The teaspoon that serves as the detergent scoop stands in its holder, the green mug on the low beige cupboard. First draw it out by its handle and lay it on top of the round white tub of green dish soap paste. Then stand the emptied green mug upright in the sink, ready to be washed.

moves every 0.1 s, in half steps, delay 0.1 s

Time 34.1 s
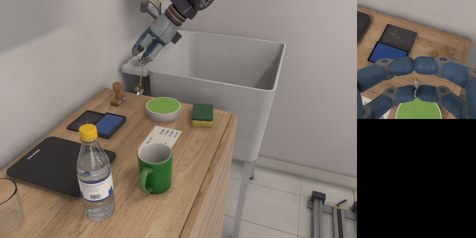C532 R473586473433574499499500600000t518492630i518504630m482507631r482493631e555464434

hold
hold
hold
hold
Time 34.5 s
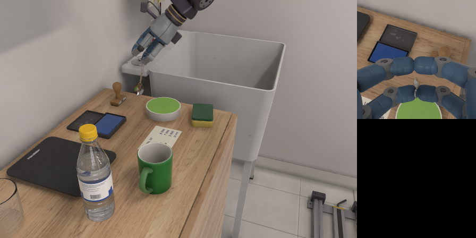C532 R473586473433574499499500600000t518492630i518504630m482507631r482493631e555464434

hold
R500504500
R500526500
R499546498
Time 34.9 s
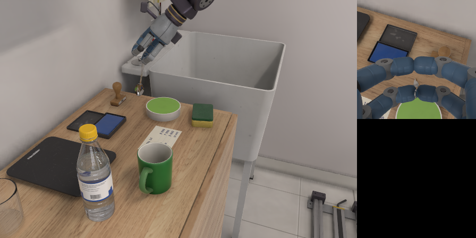C532 R473587473433574500499500600000t518492630i518504630m482507631r482493631e554465435

R502556499
R509548500
R528532502498500501500i500498498
R548514502
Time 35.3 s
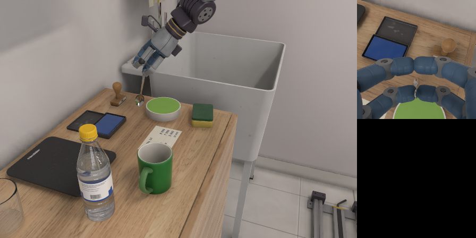C532 R474597473433574499499500600000t518492630i518504630m482507631r482493631e552471438

R560512503494500501500
R559518501488500499500i500498499
R558526504481500498500
R557530502477500498500
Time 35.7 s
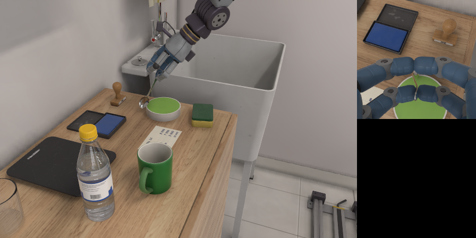C532 R486600473433574495499506600000t518492630i518505630m482507631r482493631e558472443

R554538504472500498500
R547540503469500500500
R543548505466500499500
R538552503466500499500
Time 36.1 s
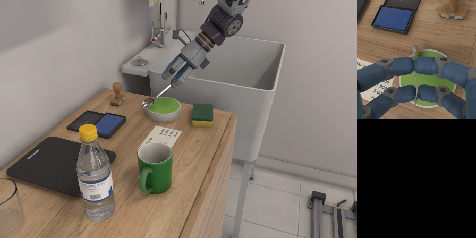C532 R497608473433571480499526596000t518492630i518505630m482507631r482493631e563481453

R529552503470498499500
R521548503478498500500
R517544503482500500500
R514542502484500499500
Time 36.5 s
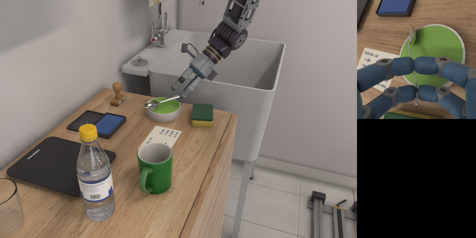C532 R503619473433566466499545589000t518492630i518505630m482507631r482493631e565494460

R508526503
R503510501
R500500500500500500500
hold
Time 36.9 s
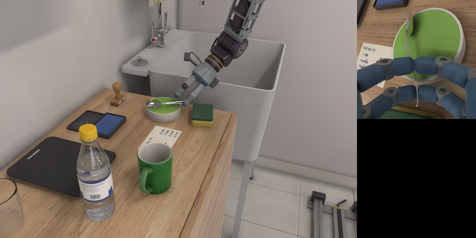C532 R504623474433564462499550587000t518492630i518505630m482507632r482493631e566498462

hold
hold
Rt500499500i500502500m500499498r500501498
Rt500493501i500509501m500506499r500494499
Rt500490502i500513500m500511499r500489499
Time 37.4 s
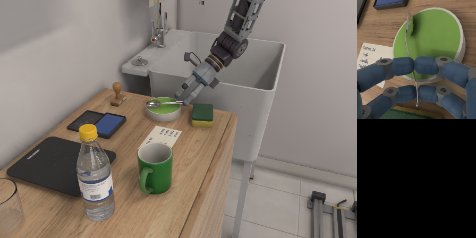C532 R504623474433564462499550587002t518489631i518507630m482509631r482491631e566498462

Rt500492500i500512500m500511500r500489500
Ri500507500m500507500
Rr500497500
Rt500499500
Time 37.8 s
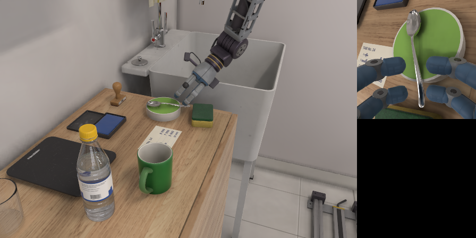C532 R504623474433564462499550587021t518481631i518519630m482519631r482481631e566498462

R502496499
R513478500
R526456498t500499500i500502500m500501500r500499500
R520440481504494500500t500496500i500505500m500505500r500495500
R504434460512486501500t500492500i500508500m500508500r500492500
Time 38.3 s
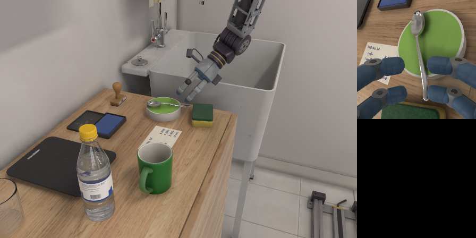C532 R507617473433564462499550587023t518480631i518520630m482520631r482481630e568490461

R489430438516482501500t500490500i500510500m500510500r500490500
R482430429518478500500t500489503i500511503m500511503r500489503
R478434421518476500500t500489508i500512508m500511508r500488508
R481442418519476502500t500490511i500511511m500511511r500488512
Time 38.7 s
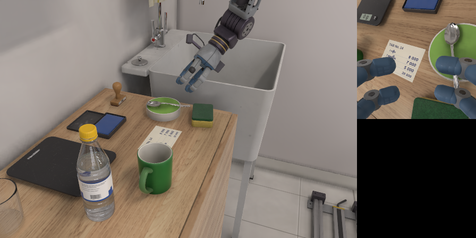C532 R505603460439569461486539591048t518468633i518531632m482532633r482469632e565472449

R484452412519476502500t500489512i500508511m500508511r500489512
R486464406519476502500t500490508i500510508m500511508r500490508
R488476401518476500500t500489504i500511505m500511505r500490504
R490484397520476499500t500490501i500512502m500512502r500490501
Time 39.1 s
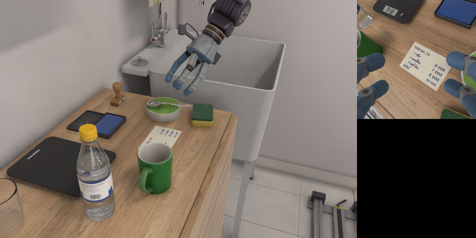C532 R502594441444574462470525592076t518454647i518546645m482546646r482453646e560460435

R491490395521476501500t500489499i500511500m500511500r500489500
R493492394519476502500t500489500i500511500m500511500r500489500
R493494394519476502500t500492500i500508500m500508500r500492500
R493494394519476502500i500505500r500495500
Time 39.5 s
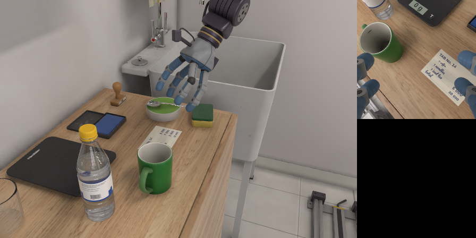C532 R500592419451579464455512588104t518439647i518560647m482560647r482440647e555453420

R492494392519478502500
R494494400518480500500
R497496437511486499500
R498498479
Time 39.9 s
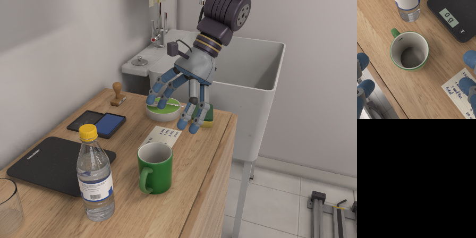C532 R499591398456584468441500581109t518437647i518562647m482562647r482437647e551448405

R499502498
R500500500500500500500
R500500500
R499504498t500503500i500498500m500499500r500501500
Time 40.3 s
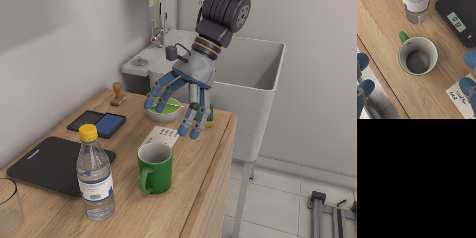C532 R499591397456584468441500580109t518437647i518563647m482562647r482437647e551448405

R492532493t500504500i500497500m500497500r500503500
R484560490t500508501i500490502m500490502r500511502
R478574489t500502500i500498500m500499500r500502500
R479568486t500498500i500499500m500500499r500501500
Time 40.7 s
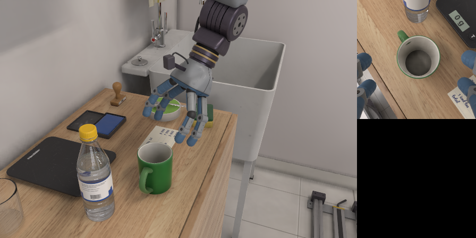C532 R496599396456584467440500580098t518443647i518557648m482557648r482443648e543457406

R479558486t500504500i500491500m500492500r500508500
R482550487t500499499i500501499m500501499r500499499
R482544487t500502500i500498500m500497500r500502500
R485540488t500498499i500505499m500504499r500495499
